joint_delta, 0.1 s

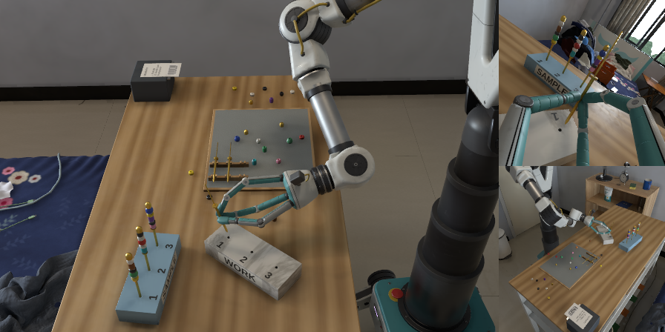R joints 60 17 -128 100 -27 -90 -144, 566 55 906, 96 12 -24, 12 -99 0, 2, tips 0 -8 200, 5 5 199, -5 5 199. Torso joints 460. Base. Camera 552 836 1729, -4 -75 -66, -100 9 -4

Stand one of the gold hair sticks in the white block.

R498497500494500503502498t500508497i494493497m507494497
